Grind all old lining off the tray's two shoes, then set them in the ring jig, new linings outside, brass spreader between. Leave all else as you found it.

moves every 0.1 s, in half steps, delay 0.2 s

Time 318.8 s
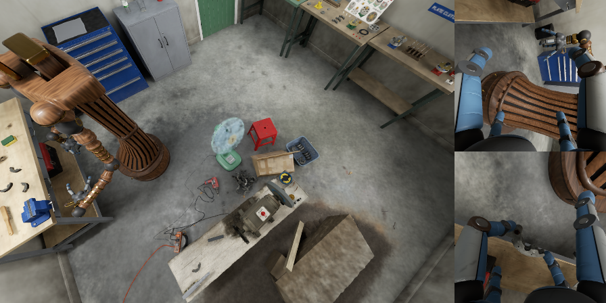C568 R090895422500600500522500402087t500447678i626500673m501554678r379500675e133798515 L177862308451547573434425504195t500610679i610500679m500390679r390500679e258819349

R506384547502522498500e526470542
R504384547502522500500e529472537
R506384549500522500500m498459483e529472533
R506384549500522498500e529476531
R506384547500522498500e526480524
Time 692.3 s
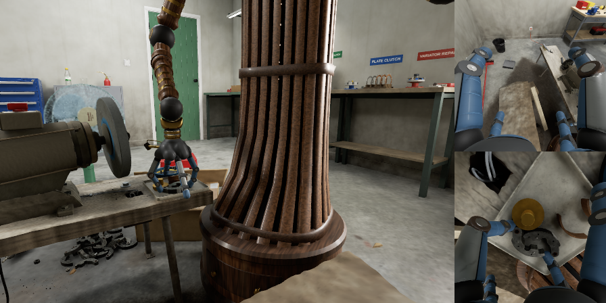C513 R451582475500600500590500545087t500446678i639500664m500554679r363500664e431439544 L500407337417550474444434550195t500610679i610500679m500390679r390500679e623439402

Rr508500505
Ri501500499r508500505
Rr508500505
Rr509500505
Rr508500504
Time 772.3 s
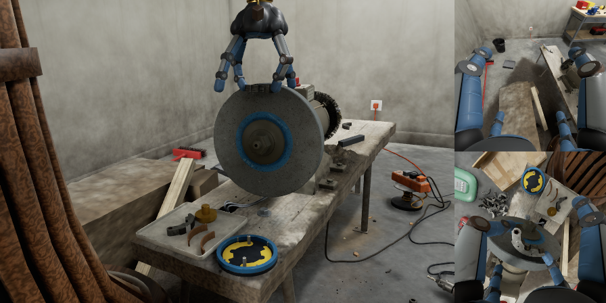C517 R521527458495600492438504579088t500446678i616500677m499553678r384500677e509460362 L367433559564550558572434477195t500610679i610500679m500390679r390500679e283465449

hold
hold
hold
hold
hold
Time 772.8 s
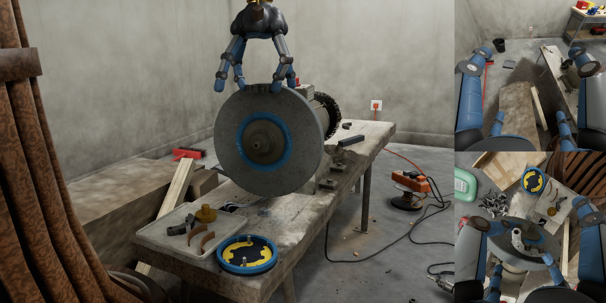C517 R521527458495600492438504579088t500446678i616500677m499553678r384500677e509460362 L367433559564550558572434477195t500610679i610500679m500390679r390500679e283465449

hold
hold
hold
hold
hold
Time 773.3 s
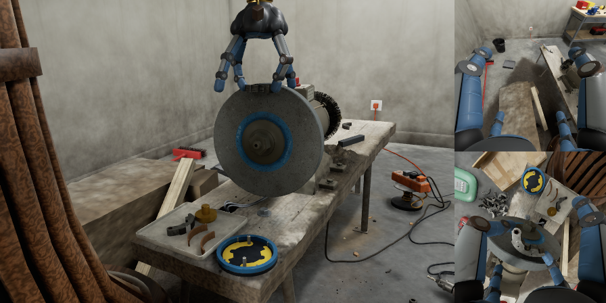C517 R521527458495600492438504579088t500446678i616500677m499553678r384500677e509460362 L367433559564550558572434477195t500610679i610500679m500390679r390500679e283465449

hold
hold
hold
hold
hold
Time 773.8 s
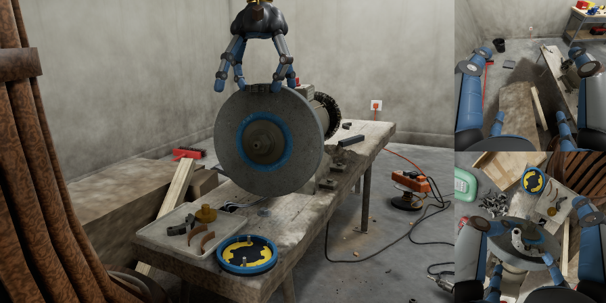C517 R521527458495600492438504579088t500446678i616500677m499553678r384500677e509460362 L367433559564550558572434477195t500610679i610500679m500390679r390500679e283465449

hold
hold
Rt500529490m501459484
hold
hold
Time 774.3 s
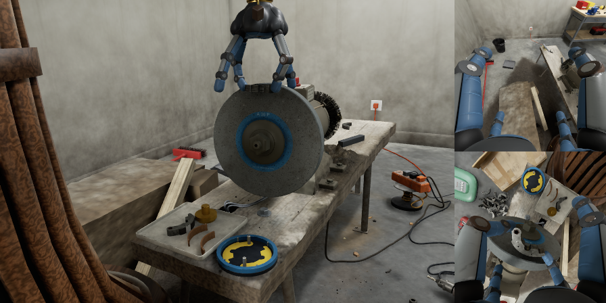C517 R521527458495600492438504579088t500446678i616500677m499553678r384500677e509460362 L367433559564550558572434477195t500610679i610500679m500390679r390500679e283465449

hold
hold
hold
hold
hold
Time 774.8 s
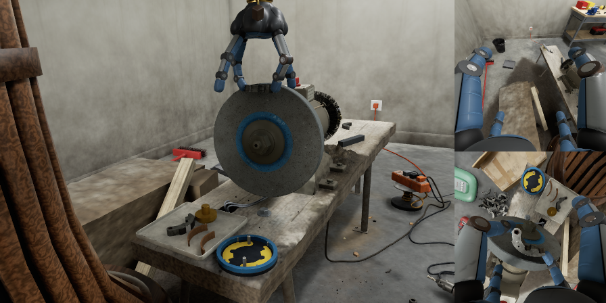C517 R521527458495600492438504579088t500446678i616500677m500554678r384500677e509460362 L367433559564550558572434477195t500610679i610500679m500390679r390500679e283465449

hold
hold
hold
hold
hold
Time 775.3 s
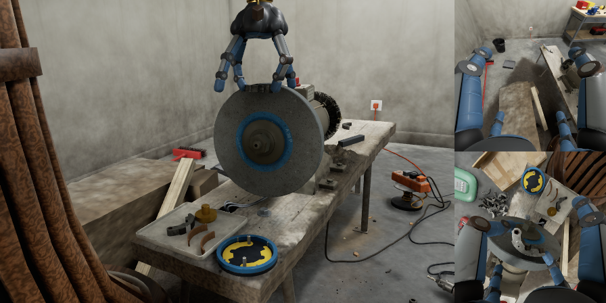C517 R521527458495600492438504579088t500446678i616500677m500554678r384500677e509460362 L367433559564550558572434477195t500610679i610500679m500390679r390500679e283465449

hold
hold
hold
hold
hold
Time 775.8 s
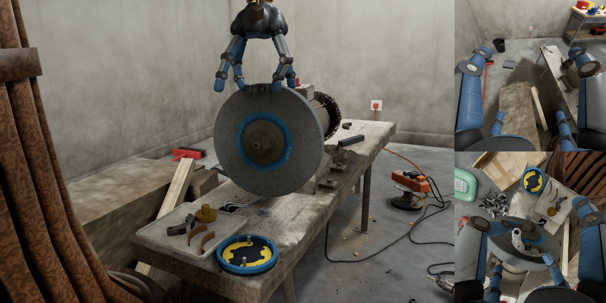C517 R521527458495600492438504579088t500446678i616500677m500554678r384500677e509460362 L367433559564550558572434477195t500610679i610500679m500390679r390500679e283465449

hold
hold
hold
hold
hold
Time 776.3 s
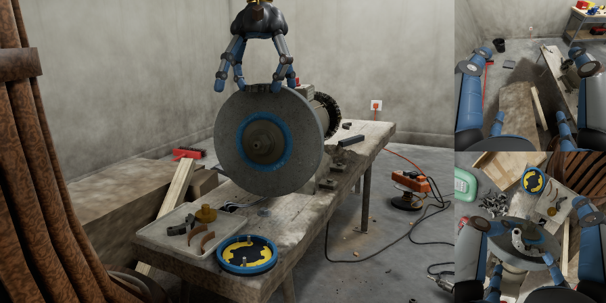C517 R521527458495600492438504579088t500446678i616500677m500554678r384500677e509460362 L367433559564550558572434477195t500610679i610500679m500390679r390500679e283465449

hold
hold
hold
hold
R483504514503500497500
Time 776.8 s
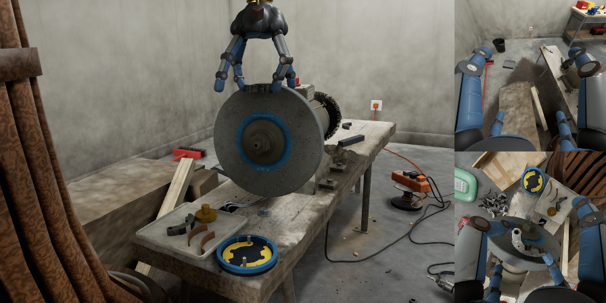C517 R521527458495600492438504579088t500446678i616500677m500554678r384500677e509460362 L367433559564550558572434477195t500610679i610500679m500390679r390500679e283465449

R466508526505500494500
R464508530506500492500
R474506528503498493500
R485504518
hold
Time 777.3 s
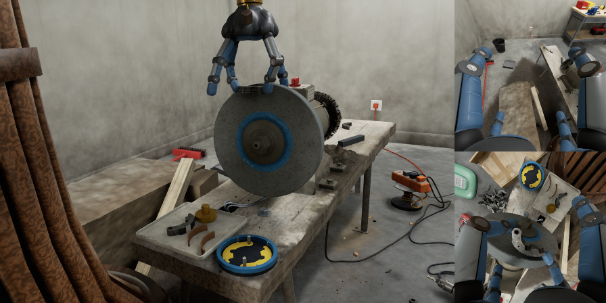C517 R515528462499600495438504579088t500446678i616500677m500554678r384500677e507462365 L367433559564550558572434477195t500610679i610500679m500390679r390500679e283465449

R499502502502500501500
hold
hold
hold
hold
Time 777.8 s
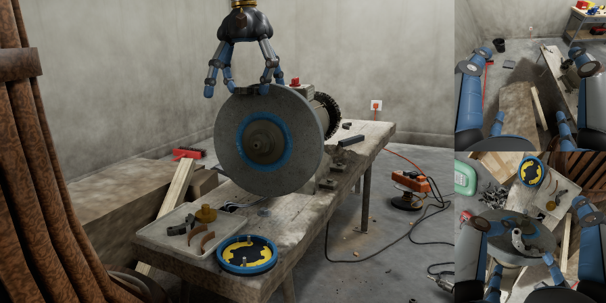C517 R514528464500600496438503578088t500446678i616500677m500554678r384500677e507462365 L367433559564550558572434477195t500610679i610500679m500390679r390500679e283465449

hold
hold
hold
hold
R499500506
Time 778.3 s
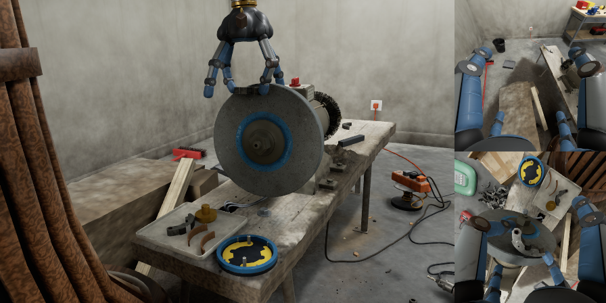C517 R514528464500600496438503578088t500446678i616500677m500554678r384500677e507462365 L367433559564550558572434477195t500610679i610500679m500390679r390500679e283465449

R502500510
R502502510
Rm498458483
R500500504
hold
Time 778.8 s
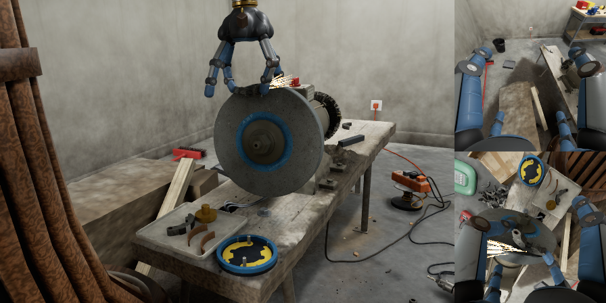C517 R515528465500600496438503578088t500446678i616500677m502554678r384500677e507462366 L367433559564550558572434477195t500610679i610500679m500390679r390500679e283465449

hold
hold
hold
hold
hold
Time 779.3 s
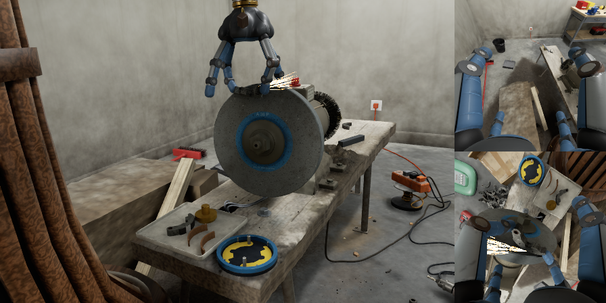C517 R515528465500600496438503578088t500446678i616500677m501553678r384500677e507462366 L367433559564550558572434477195t500610679i610500679m500390679r390500679e283465449

Rm496459483
hold
hold
hold
hold
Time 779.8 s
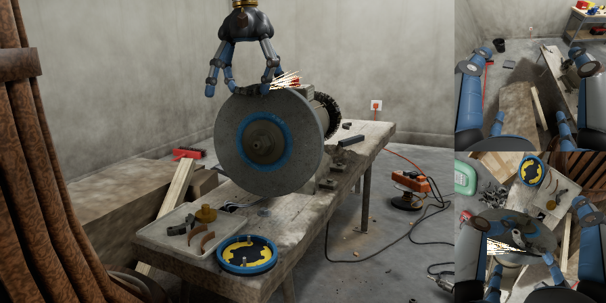C517 R515528465500600495438503578088t500445678i616500677m500553678r384500677e507462366 L367433559564550558572434477195t500610679i610500679m500390679r390500679e283465449

hold
hold
hold
hold
hold
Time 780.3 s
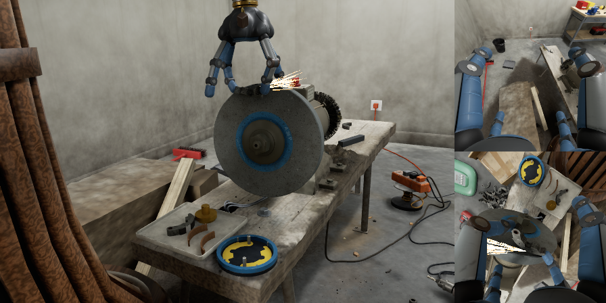C517 R515528465500600495438503578088t500445678i616500677m500553678r384500677e507462366 L367433559564550558572434477195t500610679i610500679m500390679r390500679e283465449

hold
hold
hold
hold
hold
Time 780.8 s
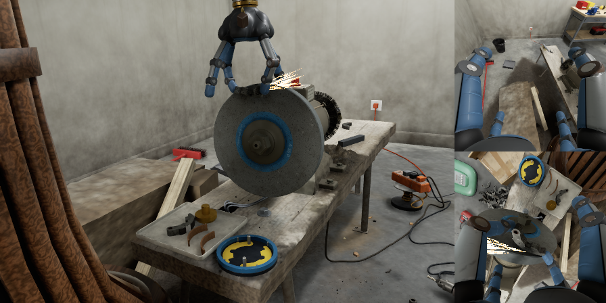C517 R515528465500600495438503578088t500445678i616500677m500553678r384500677e507462366 L367433559564550558572434477195t500610679i610500679m500390679r390500679e283465449

hold
hold
hold
hold
hold
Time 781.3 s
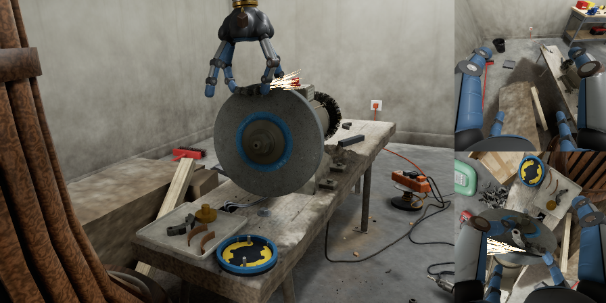C517 R515528465500600495438503578088t500445678i616500677m500553678r384500677e507462366 L367433559564550558572434477195t500610679i610500679m500390679r390500679e283465449

hold
hold
hold
hold
hold
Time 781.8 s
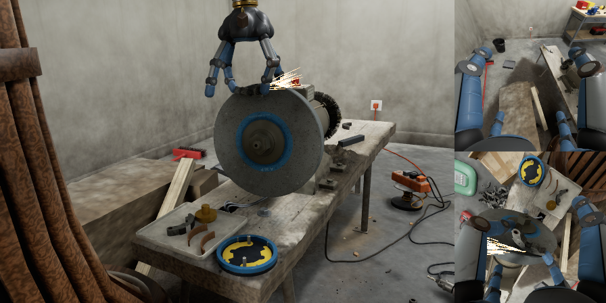C517 R515528465500600495438503578088t500445678i616500677m500553678r384500677e507462366 L367433559564550558572434477195t500610679i610500679m500390679r390500679e283465449

hold
hold
hold
hold
hold
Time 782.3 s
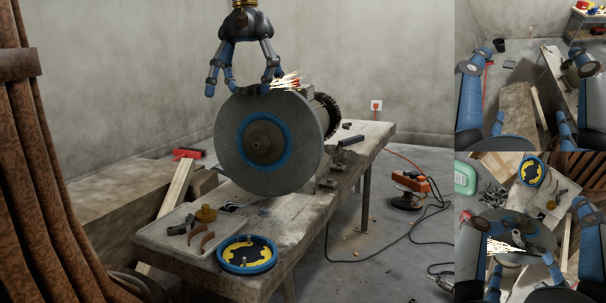C517 R515528465500600495438503578088t500445678i616500677m500553678r384500677e507462366 L367433559564550558572434477195t500610679i610500679m500390679r390500679e283465449

hold
hold
hold
hold
hold
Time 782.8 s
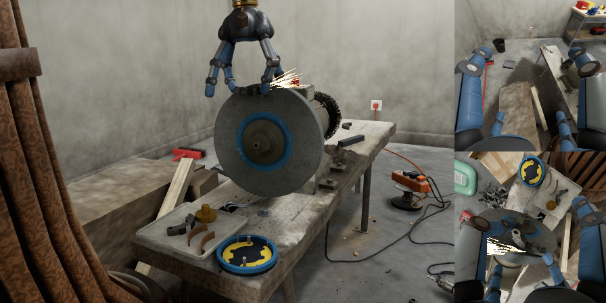C517 R515528465500600495438503578088t500445678i616500677m500553678r384500677e507462366 L367433559564550558572434477195t500610679i610500679m500390679r390500679e283465449

hold
hold
hold
hold
hold
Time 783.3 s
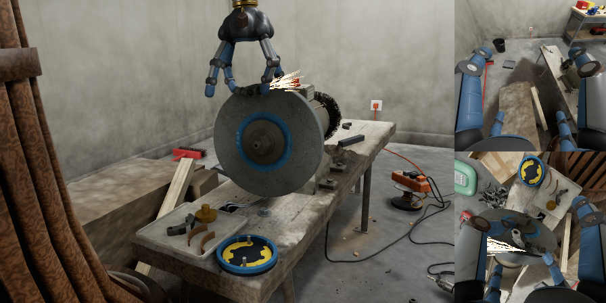C517 R515528465500600495438503578088t500445678i616500677m500553678r384500677e507462366 L367433559564550558572434477195t500610679i610500679m500390679r390500679e283465449

hold
hold
hold
hold
hold
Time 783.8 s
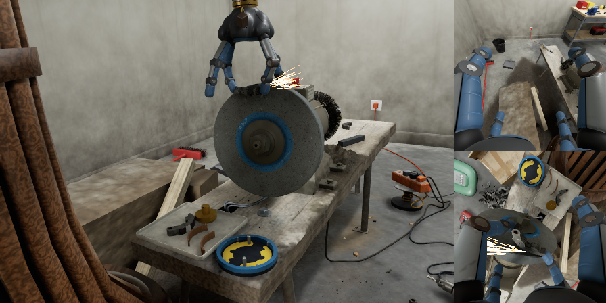C517 R515528465500600495438503578088t500445678i616500677m500553678r384500677e507462366 L367433559564550558572434477195t500610679i610500679m500390679r390500679e283465449

hold
hold
hold
hold
hold
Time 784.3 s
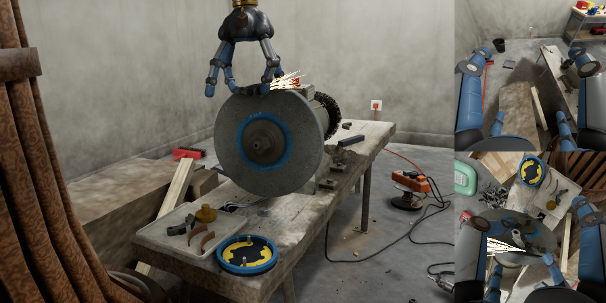C517 R515528465500600495438503578088t500445678i616500677m500553678r384500677e507462366 L367433559564550558572434477195t500610679i610500679m500390679r390500679e283465449

hold
hold
R495500498
R489500491
R491500491
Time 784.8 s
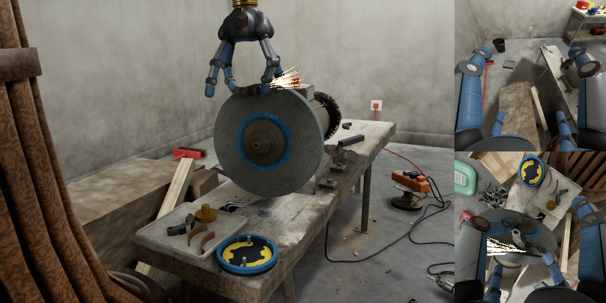C517 R515528464500600495438503578088t500445678i616500677m500553678r384500677e507462365 L367433559564550558572434477195t500610679i610500679m500390679r390500679e283465449

Rt500529489m502459483
hold
hold
hold
hold
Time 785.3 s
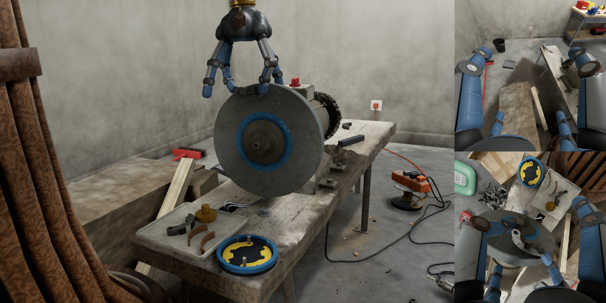C517 R514528463500600496438503578088t500446678i616500677m497553678r384500677e506462364 L367433559564550558572434477195t500610679i610500679m500390679r390500679e283465449

hold
hold
Rm502459483
hold
hold
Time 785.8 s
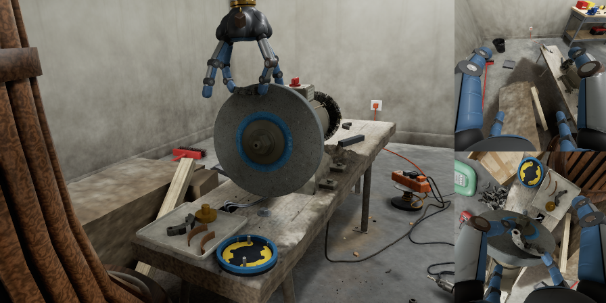C517 R514528463500600496438503578088t500446678i616500677m497553678r384500677e506462364 L367433559564550558572434477195t500610679i610500679m500390679r390500679e283465449

hold
hold
hold
hold
hold
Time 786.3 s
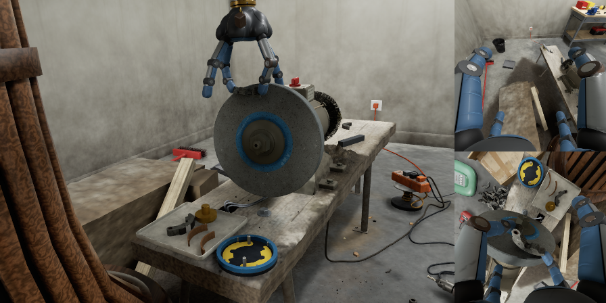C517 R514528463500600496438503578088t500446678i616500677m498553678r384500677e506462364 L367433559564550558572434477195t500610679i610500679m500390679r390500679e283465449

hold
Rm502459483
hold
hold
hold
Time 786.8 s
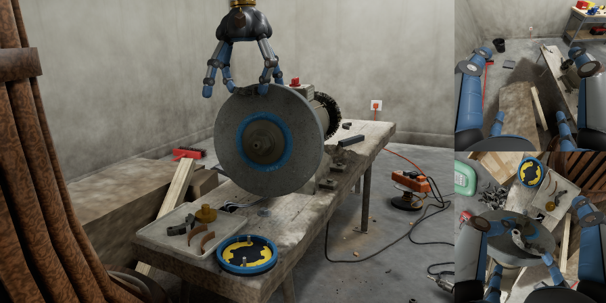C517 R514528463500600496438503578088t500446678i616500677m499553678r384500677e506462364 L367433559564550558572434477195t500610679i610500679m500390679r390500679e283465449

hold
hold
hold
hold
hold
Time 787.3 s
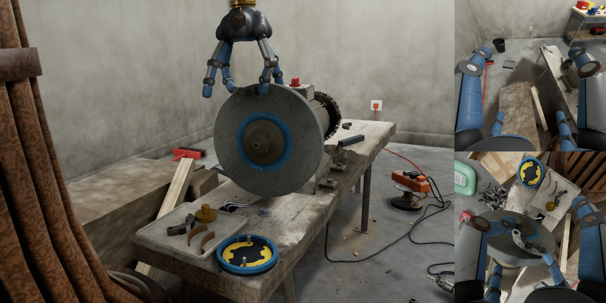C517 R514528463500600496438503578088t500446678i616500677m500553678r384500677e506462364 L367433559564550558572434477195t500610679i610500679m500390679r390500679e283465449

hold
hold
hold
hold
hold
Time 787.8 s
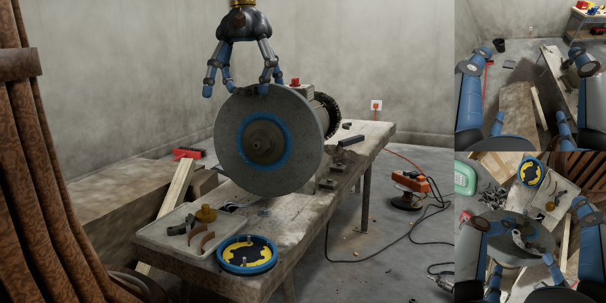C517 R514528463500600496438503578088t500446678i616500677m500553678r384500677e506462364 L367433559564550558572434477195t500610679i610500679m500390679r390500679e283465449

hold
hold
hold
hold
hold
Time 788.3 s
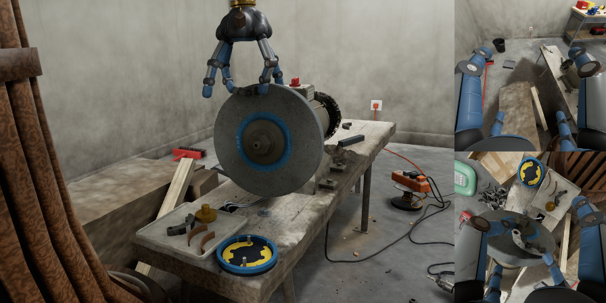C517 R514528463500600496438503578088t500446678i616500677m500553678r384500677e506462364 L367433559564550558572434477195t500610679i610500679m500390679r390500679e283465449

hold
hold
hold
hold
hold
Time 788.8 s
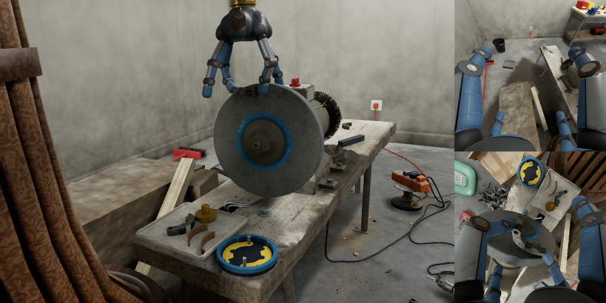C517 R514528463500600496438503578088t500446678i616500677m500553678r384500677e506462364 L367433559564550558572434477195t500610679i610500679m500390679r390500679e283465449

hold
hold
hold
Rm499459483
hold
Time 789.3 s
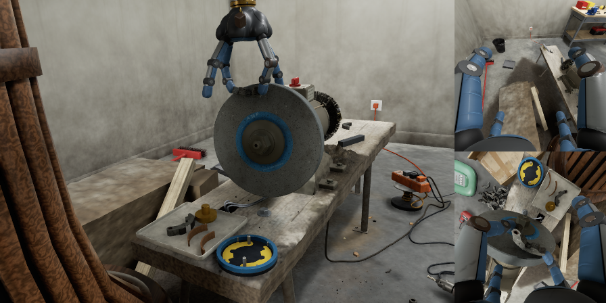C517 R514528463500600496438503578088t500446678i616500677m500553678r384500677e506462364 L367433559564550558572434477195t500610679i610500679m500390679r390500679e283465449

hold
hold
hold
hold
hold
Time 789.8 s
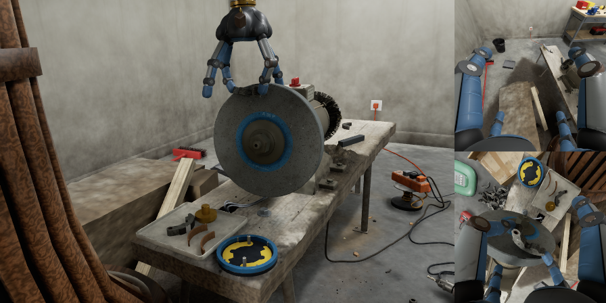C517 R514528463500600496438503578088t500446678i616500677m499553678r384500677e506462364 L367433559564550558572434477195t500610679i610500679m500390679r390500679e283465449

hold
hold
Rm502459483
hold
hold
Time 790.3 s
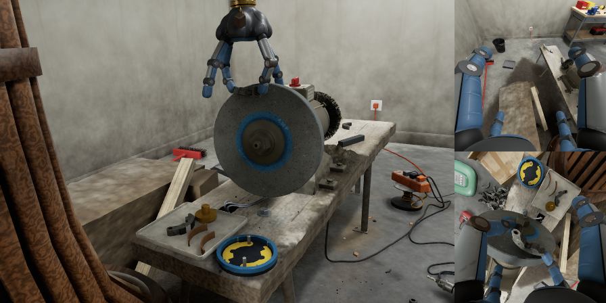C517 R514528463500600496438503578088t500446678i616500677m499553678r384500677e506462364 L367433559564550558572434477195t500610679i610500679m500390679r390500679e283465449

hold
hold
hold
hold
hold
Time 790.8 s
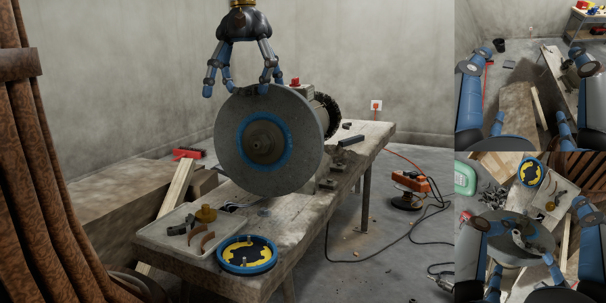C517 R514528463500600496438503578088t500446678i616500677m500553678r384500677e506462364 L367433559564550558572434477195t500610679i610500679m500390679r390500679e283465449

hold
hold
hold
hold
hold
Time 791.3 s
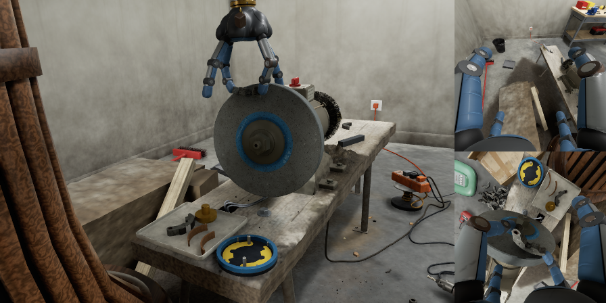C517 R514528463500600496438503578088t500446678i616500677m500553678r384500677e506462364 L367433559564550558572434477195t500610679i610500679m500390679r390500679e283465449

hold
hold
Rm499459483
hold
hold
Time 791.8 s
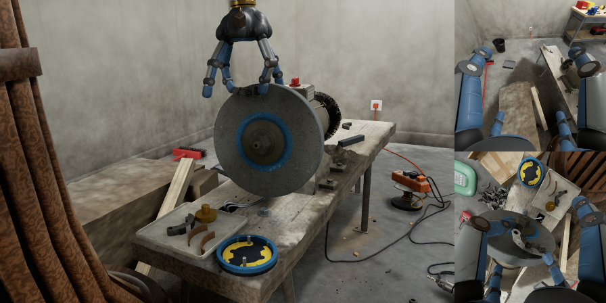C517 R514528463500600496438503578088t500446678i616500677m500553678r384500677e506462364 L367433559564550558572434477195t500610679i610500679m500390679r390500679e283465449

hold
hold
hold
hold
hold
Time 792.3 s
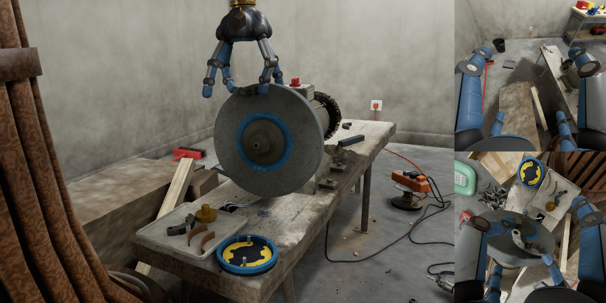C517 R514528463500600496438503578088t500446678i616500677m499553678r384500677e506462364 L367433559564550558572434477195t500610679i610500679m500390679r390500679e283465449

hold
hold
hold
hold
Rm502459483
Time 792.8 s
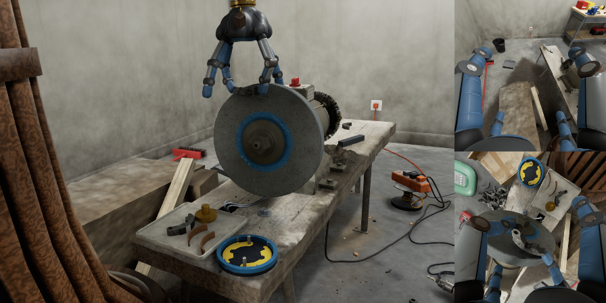C517 R514528463500600496438503578088t500446678i616500677m499553678r384500677e506462364 L367433559564550558572434477195t500610679i610500679m500390679r390500679e283465449

hold
hold
hold
hold
hold
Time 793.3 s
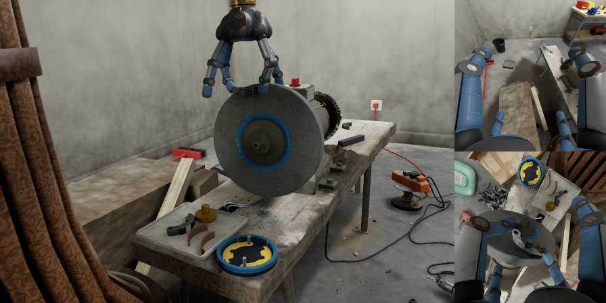C517 R514528463500600496438503578088t500446678i616500677m500553678r384500677e506462364 L367433559564550558572434477195t500610679i610500679m500390679r390500679e283465449

hold
hold
hold
Rm499459483
hold
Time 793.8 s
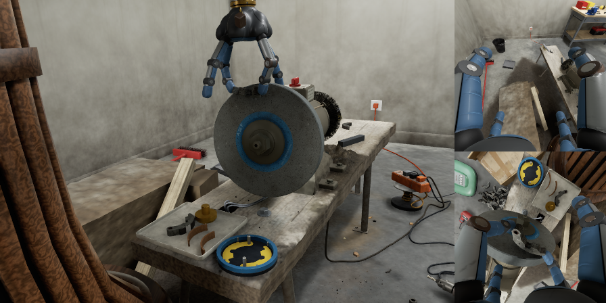C517 R514528463500600496438503578088t500446678i616500677m501553678r384500677e506462364 L367433559564550558572434477195t500610679i610500679m500390679r390500679e283465449

hold
hold
hold
hold
hold
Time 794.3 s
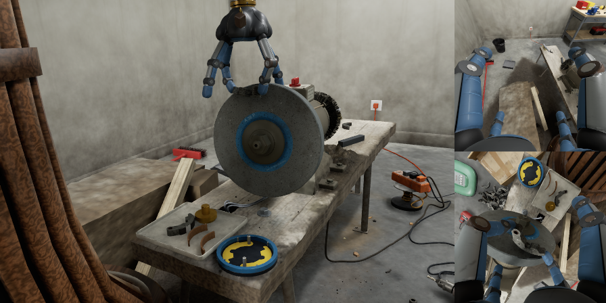C517 R514528463500600496438503578088t500446678i616500677m499553678r384500677e506462364 L367433559564550558572434477195t500610679i610500679m500390679r390500679e283465449

hold
hold
hold
hold
R493478490
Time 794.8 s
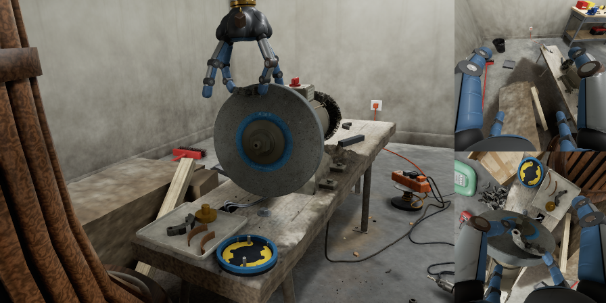C517 R514528463500600496438503578088t500446678i616500677m499553678r384500677e506462364 L367433559564550558572434477195t500610679i610500679m500390679r390500679e283465449

R486456474
R471456447500492500500
R458470424502482501500
R447484408502478501500e505424388
R443496404502474501500
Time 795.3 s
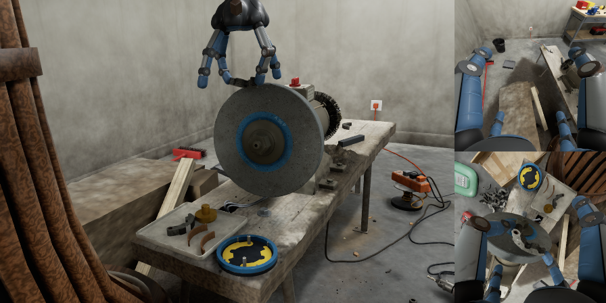C517 R510520454500600497435503576088t500446678i616500677m499553678r384500677e507455352 L367433559564550558571434477195t500610679i610500679m500390679r390500679e283465449

R437522417502460501500
R431548438501448503500e485448432
R437576478501440503500e496484479
R446594513499436502500
R451604531499436502500
